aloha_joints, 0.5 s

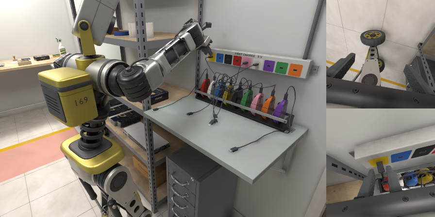R joints 113 8 -110 47 83 -65 -124, 711 -120 1208, 68 -15 -71, -22 -98 0, 26. L joints 23 41 -108 46 -43 27 -133, 145 336 523, -23 -31 -92, 96 -24 -16, 110. Torso joints 467. Base. Camera -333 -665 1408, 68 59 -43, 64 -77 -3
[0.403, 0.708, -1.892, 0.806, -0.750, 0.476, -2.322, 1.00, 1.971, 0.136, -1.927, 0.825, 1.441, -1.140, -2.165, 0.24, 0.467, 0.000, 0.000, 0.000]

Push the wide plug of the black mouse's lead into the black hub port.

[0.401, 0.706, -1.890, 0.802, -0.749, 0.476, -2.324, 1.00, 2.115, 0.381, -1.899, 1.279, 1.598, -1.370, -1.447, 0.24, 0.468, 0.000, 0.000, 0.000]
